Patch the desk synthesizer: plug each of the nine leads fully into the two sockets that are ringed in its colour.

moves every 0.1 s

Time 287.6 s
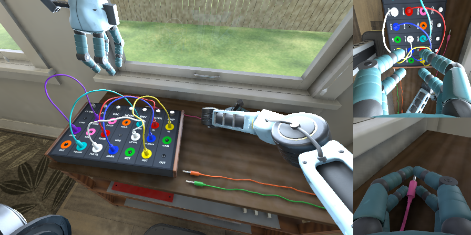C549 R580627364589534530532500405000t519495631i519508631m481513631r481486631e565567292 L457546334492600501518500598021t518519631i519481631m481482631r481519631e404516289

hold
hold
Rr500505498
hold
Rt500484500i500513500m500494500r500508500
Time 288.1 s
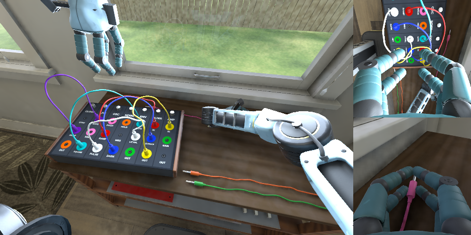C549 R581627364589534530532500405000t519495631i519508631m481513631r481486631e565567292 L457546334492600502518500598021t518519631i519481631m481482631r481519631e404516289

Ri500512500m500491499r500511499
Rt500487500m500488499r500510500
Rt500496500m500485497r500513498
Rm500482494r500516495
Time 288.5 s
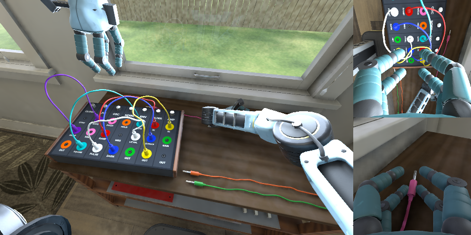C549 R581627364589534530532500405023t519480631i519519631m481513634r481487634e565567292 L457546334492600502518500598021t518519631i519481631m481482631r481519631e404516289

Rm500482492r500519492
hold
hold
hold
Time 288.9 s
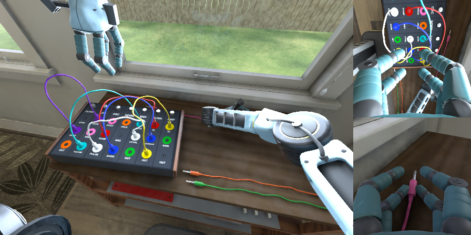C549 R581627364589534530532500405023t519480631i519520631m481513634r481488634e565567292 L457546334492600502518500598021t518519631i519481631m481482631r481519631e404516289

hold
R501495498499500505500
R501490499497500510500
R501483499494500519500
R501478499491500525500
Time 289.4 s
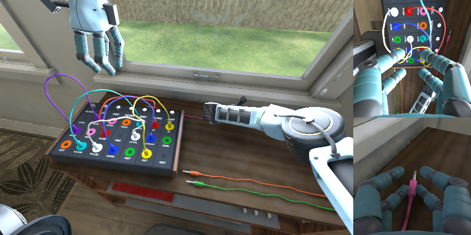C549 R581625364586543529532500405023t519481631i519520631m481513634r481488634e569562292 L457546334492600501518500598021t518519631i519481631m481482631r481519631e404516289

R500473499490501530500
R500472499490501531500
R500475500492500527500
R500481500494500521500
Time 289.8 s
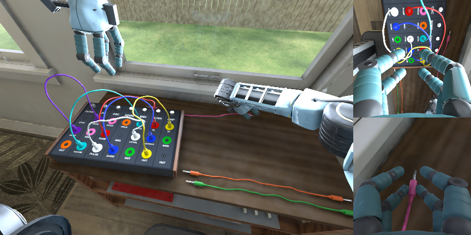C549 R580617364567571522531500405023t519481631i519520631m481513634r481488634e580553290 L457546334492600502518500598021t518519631i519481631m481482631r481519631e404516289

R500488500496500513500
hold
hold
hold
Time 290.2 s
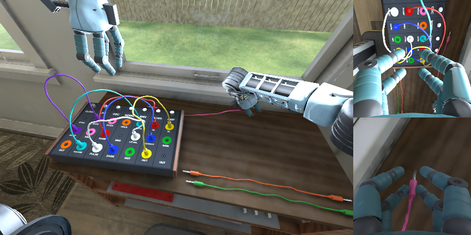C549 R580615364559579519531500405023t519481631i519520631m481513634r481488634e583551289 L457546334492600502518500598021t518519631i519481631m481482631r481519631e404516289

hold
B500497500
B500488500
B500475500
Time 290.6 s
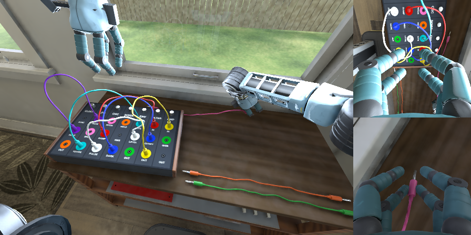C549 R580614364559579519531500405023t519481631i519520631m481513634r481488634e585551288 L457547334492600501518500598021t518519631i519481631m481482631r481519631e405516288

B500461500
B500450500
B500443500
B500439500
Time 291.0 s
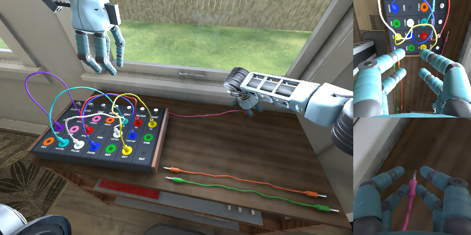C549 R580615364559579519531500405023t519481631i519520631m481513634r481488634e584551289 L457546334491600502518500598021t518519631i519481631m481482631r481519631e404516289

B500438501
B500439501
B500444500
B500452500
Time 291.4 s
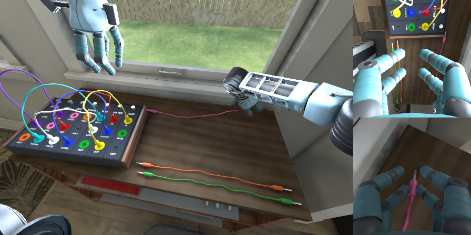C549 R580615364559579519531500405023t519481631i519520631m481513634r481488634e583551289 L456546334491600502518500598021t518519631i519481631m481482631r481519631e403516289

B500462500
B500474500
B500487500
hold
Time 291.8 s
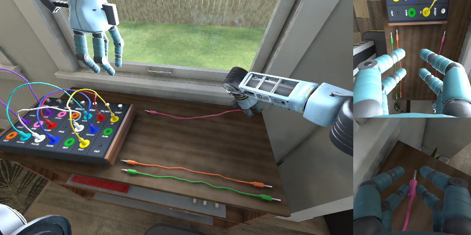C548 R579615365558579519531500405023t519481631i519520631m481513634r481488634e581551289 L456546334491600502517500598021t518519631i519481631m481482631r481519631e402516289

hold
hold
hold
hold
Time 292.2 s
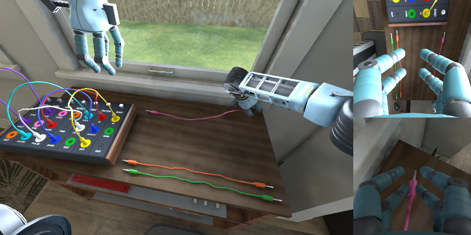C549 R580615364559579519531500405023t519481631i519520631m481513634r481488634e583551289 L457546334492600502518500598021t518519631i519481631m481482631r481519631e404516289

hold
hold
hold
L505500507502502505500t500501500i500499500m500499500e513492503
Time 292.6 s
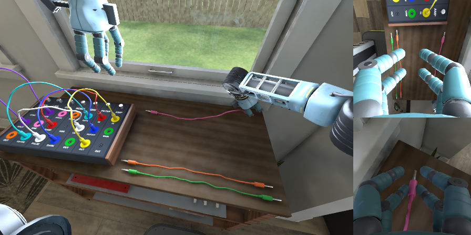C549 R580615364559579519531500405023t519481631i519520631m481513634r481488634e583551289 L457546334492600502518500598021t518519631i519481631m481482631r481519631e404516289

L511500516504505512500e527484506
L520500531508508521500e550474510
L527504544511511529500e568474514
L531515552514513534500e578484519
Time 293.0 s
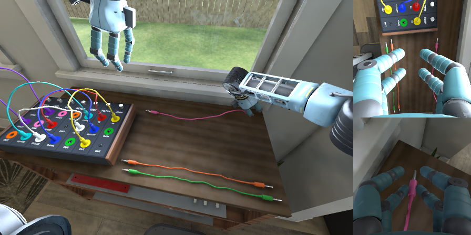C549 R580615364559579519531500405023t519481631i519520631m481513634r481488634e583551289 L461547343474596509525498597023t518520631i519481631m481481631r481519631e416509292

L531531554514514536500e578499523
L527551547513513532500
L522569538511511526500
L516581529509509520500
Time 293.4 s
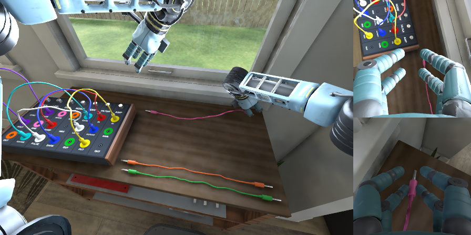C549 R580615364559579519531500405023t519481631i519520631m481513634r481488634e583551289 L469560359444578526539497592023t518520631i519481631m481481631r481519631e438511299

L513588523507508516500
L511590520506507514500
L511591519506507513500e533557525
L510589518506506512500e532565522
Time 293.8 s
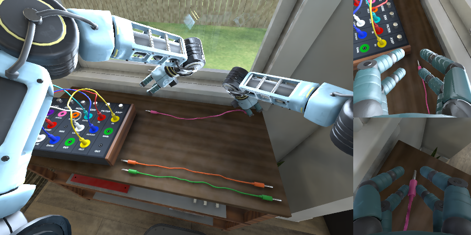C549 R580615364559579519531500405023t519481631i519520631m481513634r481488634e583551289 L473591368432564536546499589023t518520631i519481631m481481631r481519631e453530309

L509584516505506511500e529569517
L508569512504505509500e524564511
L506552508503504507500e517552505
L503531504e508534502
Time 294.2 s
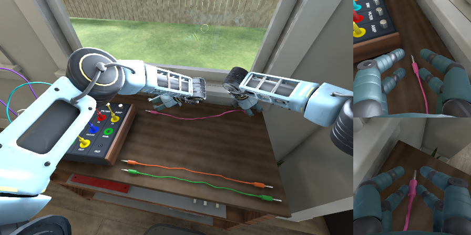C549 R580615364559579519531500405023t519481631i519520631m481513634r481488634e583551288 L476611373428556541550500587023t518520631i519481631m481481631r481519631e458545311

L501516501
hold
L499502499
hold
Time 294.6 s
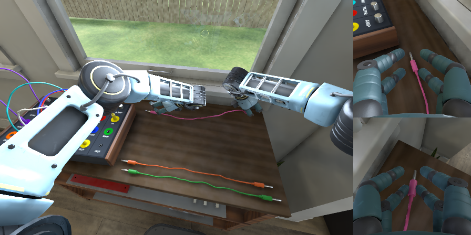C549 R580615364559579519531500405023t519481631i519520631m481513634r481488634e583551289 L476615373428554543551500586023t518520631i519481631m481481631r481519631e459549312

hold
hold
hold
L498499499
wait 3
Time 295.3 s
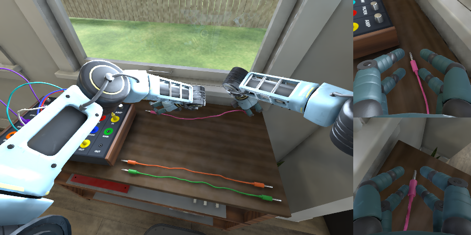C549 R580615364559579519531500405023t519481631i519520631m481513634r481488634e583551289 L476615373428554543551500586023t518520631i519481631m481481631r481519631e459549312

hold
L495507503503499504500
Re498502501 L490515508506499509500e510530498
L485526512508498514500e516551495
L484533514509498516500e520563488
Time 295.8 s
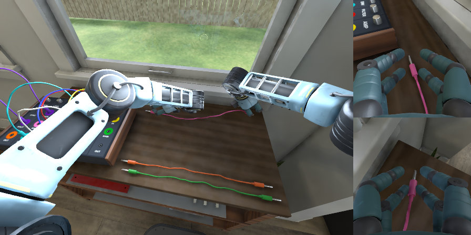C549 R580615364559579519531500405023t519481631i519520631m481513634r481488634e583551289 L473619376423547544550500587023t518520631i519481631m481481631r481519631e461556311

L486534510508499513500e520561486
L491529504505500508500e515548485
L495519500503500504500e511530488
hold
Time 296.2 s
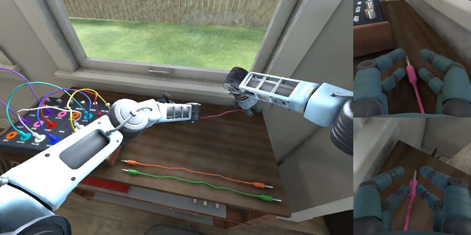C549 R580615364559579519531500405023t519481631i519520631m481513634r481488634e583551288 L470629379418535545548500588023t518520631i519481631m481481631r481519631e467573307

hold
hold
hold
hold
Lt500494500i500506500m500506500r500495500
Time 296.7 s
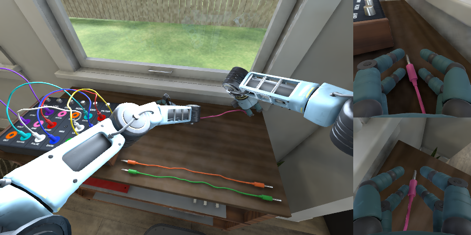C549 R580615364559579519531500405023t519481631i519520631m481513634r481488634e583551289 L470630379418534546548500587023t518520631i519481631m481481631r481519631e467573307

hold
Lt500494500r500495500
Lt500494500i500506500m500506500r500495500
Lt500494500i500506500m500501500r500497500
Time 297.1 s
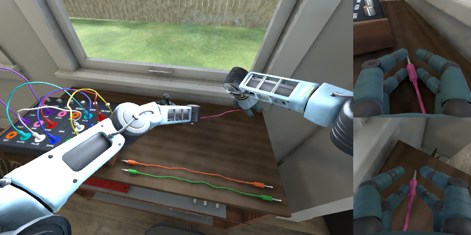C549 R580615364559579519531500405023t519481631i519520631m481513634r481488634e583551289 L470630379418534546548500587010t518513631i519487631m481486632r481515632e467573307

Lt500494500i500506500r500499500
Lt500494500i500506500r500500499
Li500506500m500501499
Lt500491495i500513493m500517493r500483493
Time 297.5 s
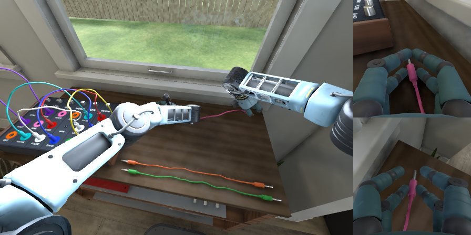C549 R580615364559579519531500405023t519481631i519520631m481513634r481488634e583551289 L470630379418534546548500587000t518506632i519492632m481485632r481515631e467573307

Lt500480486i500530478m500535479r500465479
Lt500484490i500524484m500528485r500472486
Lt500492495i500514492m500518492r500482492
Lt500499499i500503498m500508497r500492497
Lt500502500i500500499m500505498r500495499
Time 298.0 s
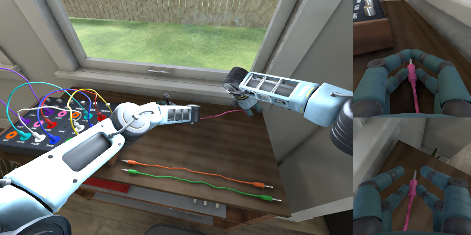C549 R580615364559579519531500405023t519481631i519520631m481513634r481488634e583551289 L470630379418534546548500587000t518505630i519494630m481487631r481512631e467573307

L499496499
L499490499
L499488499r500494498
Lt500486492i500521487m500526486r500474486
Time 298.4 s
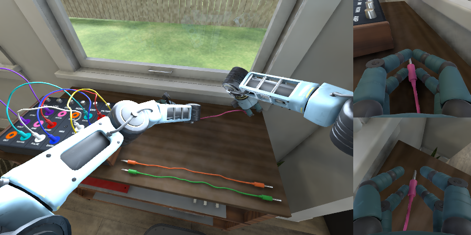C549 R580615364559579519531500405023t519481631i519520631m481513634r481488634e583551288 L470628379418534546548500587000t518507630i519493630m481487631r481513632e466571308

L499495498t500474482i500537470m500542468r500458468
Lt500471478i500539462m500547459r500454459
Lt500478484i500533472m500541469r500460469
Lt500484490i500526480m500534478r500466478
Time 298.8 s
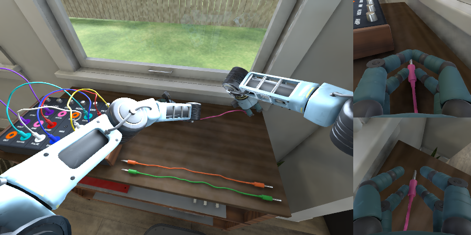C549 R580615364559579519531500405023t519481631i519520631m481513634r481488634e583551288 L470627379418534546548500587000t518505628i519495628m481488631r481511631e465570308

Lt500490494i500518487m500527485r500474485
Lt500496497i500509493m500518491r500482491
Lt500499499i500497501m500505499r500495499
Lt500514503i500483503m500505500r500496500
Lt500516504m500508500r500494501
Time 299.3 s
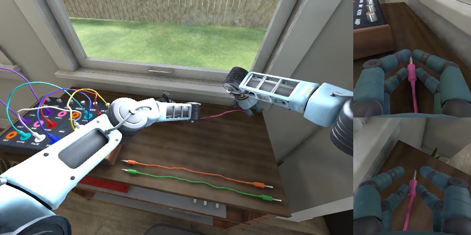C549 R580615364559579519531500405023t519481631i519520631m481513634r481488634e583551289 L470627379418534546548500587008t518511629i519487630m481487632r481513632e465570308

Lt500514503i500488502m500512498r500491499
Lt500506501m500514496r500487497
Lm500516494r500484494
Lm500516492r500483492
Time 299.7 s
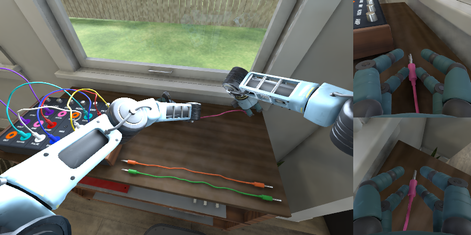C549 R580615364559579519531500405023t519481631i519520631m481513634r481488634e583551289 L470627379418534546548500587026t518521631i519479631m481488633r481513634e465570308

Lt500499500m500514493r500485493
Li500499500
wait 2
R496490496500504503500 L499488498
R491481492500508506500 L500476497499500498500
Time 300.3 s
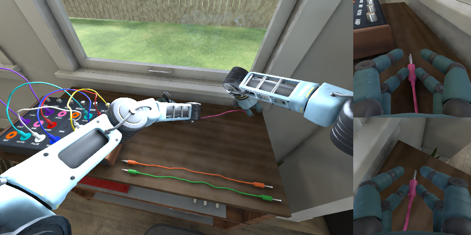C549 R579614364558579518530500405023t519481631i519520631m481513634r481488634e583551288 L470626379418534546549500587026t518520631i519478631m481488633r481512633e465570308

R487471488499512510500 L500462492497497491500
R483464485499515513500 L502453485494494483500
R480456483499517516500 L503447478491491474500
R476451482499519518500 L505443472488489467500
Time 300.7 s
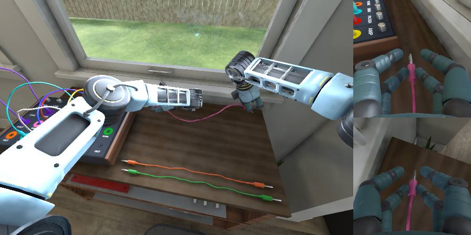C549 R574604360549586510515503401023t519481631i519520631m481513634r481488634e584546288 L471613375422548540544498590026t518520631i519478631m481488633r481512633e455556313

R472446481499518520500 L506442469487487463500e451449502
R468445480499517521500 L507441468486486461500e453448495
R465445481499514522500 L509441466488485460500
R462446482500510523500 L512441464490483460500
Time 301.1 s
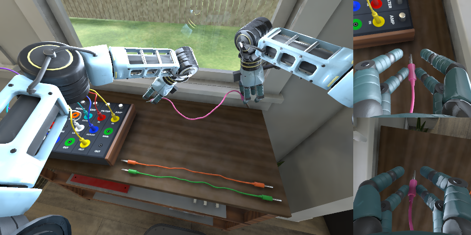C549 R564587354530595502496503400023t519481631i519520631m481513634r481488634e585540286 L473596365445581521530495595026t518520631i519478631m481488633r481512633e439539313

R459448485501505523500 L515442461493480460500
R456450487503500523500 L518442459497477462500
R453453488504497523500 L521443457501474465500
R451454489505494524500 L525444455504471467500
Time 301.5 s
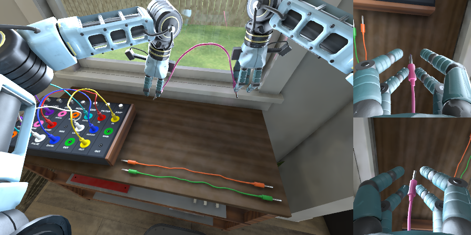C549 R548569350502600505492505400023t519481631i519520631m481513634r481488634e586535284 L481576351485598510500490600026t518520631i519478631m481488633r481512633e421532307

R451456490506493523500 L528446454506468470500
R453458491506492523500 L529448453508467471500
R456462492506492521500 L529451454508467473500e480482483
R460466493505492519500 L528454457508469475500
